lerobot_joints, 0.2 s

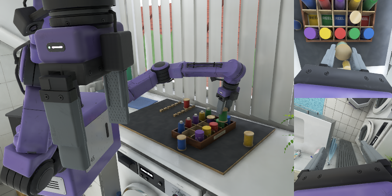R joints 162 -8 -52 59 87 -154 25, 404 -410 494, 0 0 -100, 0 100 0, 94. L joints 121 56 60 71 -33 -132 17, 530 473 168, -19 18 -97, 66 75 1, 41. Torso joints 741. Base. Camera 546 -631 622, -32 89 -33, 95 31 -7
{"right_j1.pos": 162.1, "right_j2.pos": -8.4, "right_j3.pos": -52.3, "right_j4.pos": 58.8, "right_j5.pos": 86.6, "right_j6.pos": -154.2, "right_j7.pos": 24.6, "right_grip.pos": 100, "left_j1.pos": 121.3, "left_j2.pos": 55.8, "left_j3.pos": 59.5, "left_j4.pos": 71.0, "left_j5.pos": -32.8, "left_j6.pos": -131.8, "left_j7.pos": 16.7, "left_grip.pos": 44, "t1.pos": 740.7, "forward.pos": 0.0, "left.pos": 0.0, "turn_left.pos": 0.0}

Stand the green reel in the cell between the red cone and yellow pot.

{"right_j1.pos": 162.1, "right_j2.pos": -8.4, "right_j3.pos": -52.3, "right_j4.pos": 58.7, "right_j5.pos": 86.6, "right_j6.pos": -154.2, "right_j7.pos": 24.6, "right_grip.pos": 100, "left_j1.pos": 131.9, "left_j2.pos": 68.7, "left_j3.pos": 54.2, "left_j4.pos": 89.1, "left_j5.pos": -28.1, "left_j6.pos": -139.0, "left_j7.pos": 33.2, "left_grip.pos": 34, "t1.pos": 740.6, "forward.pos": 0.0, "left.pos": 0.0, "turn_left.pos": 0.0}
